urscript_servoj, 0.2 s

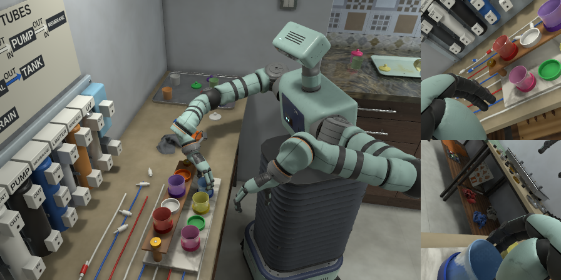R joints 91 18 -58 66 128 -77 -26, 508 147 925, -4 16 -99, -25 95 16, 47, tips 12 9 104, 20 69 106, 5 68 105. L joints 121 120 -92 123 116 -77 50, 439 400 1062, 0 0 -100, -100 4 0, 64, tips 13 -1 105, 20 -77 105, 5 -78 105. Torso joints 179. Base. Camera 709 972 1727, -21 -78 -59, -97 26 0
servoj([1.5821, 0.3134, -1.0079, 1.1443, 2.2303, -1.3387, -0.4558]) # right
rq_move(107) # right
set_thumb([0.012, 0.009, 0.104]) # right
set_index([0.020, 0.069, 0.106]) # right
set_middle([0.005, 0.068, 0.105]) # right
servoj([2.1093, 2.0911, -1.6075, 2.1455, 2.0292, -1.3467, 0.8707]) # left
rq_move(53) # left
set_thumb([0.013, -0.001, 0.105]) # left
set_index([0.020, -0.077, 0.105]) # left
set_middle([0.005, -0.078, 0.105]) # left
set_torso([0.179])
set_base([0.000, 0.000, 0.0000])

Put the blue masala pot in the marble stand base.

servoj([1.5775, 0.3114, -1.0087, 1.1423, 2.2273, -1.3373, -0.4603]) # right
rq_move(155) # right
set_thumb([0.013, 0.020, 0.104]) # right
set_index([0.020, 0.064, 0.105]) # right
set_middle([0.005, 0.062, 0.104]) # right
servoj([2.1091, 2.0905, -1.6080, 2.1447, 2.0290, -1.3461, 0.8703]) # left
rq_move(51) # left
set_base([0.000, 0.000, 0.0004])
